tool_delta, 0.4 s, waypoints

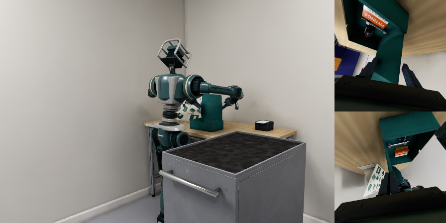R 487 342 2422, -61 60 52, -66 -1 -75, 4. L 306 341 2564, 75 60 -26, 33 0 94, 67. Base. Camera 533, 0 14 99, 100 3 0

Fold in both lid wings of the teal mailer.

R500500500500500500496 L499502502500500500501 B500500500
